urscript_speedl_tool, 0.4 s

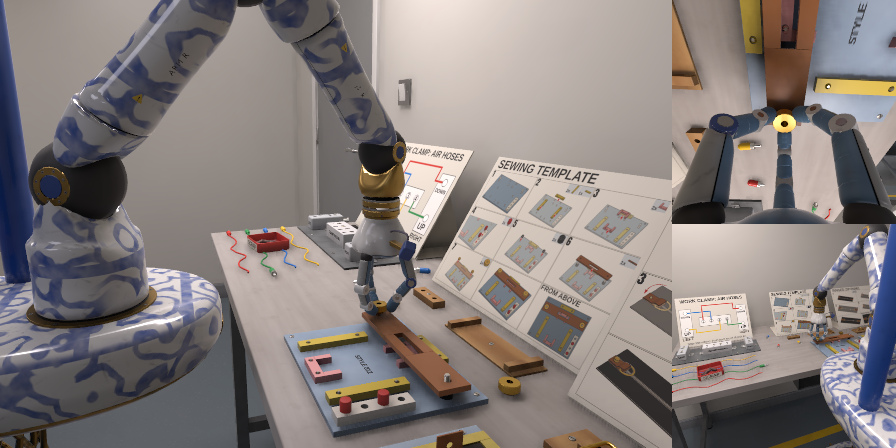R 71 311 759, 0 100 0, -99 0 16, 22, tips 0 -19 146, 17 10 145, -15 10 145. Base. Camera 360, 0 22 97, 100 0 0

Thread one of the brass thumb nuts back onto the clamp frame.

speedl(in_tool([0.002, 0.002, 0.001, 0.00, 0.00, 2.11]), a=5)
rq_move(243)
set_thumb([0.000, 0.000, 0.000])
set_index([0.000, 0.000, 0.000])
set_middle([0.000, 0.000, 0.000])
set_base([0.000, 0.000, 0.000])
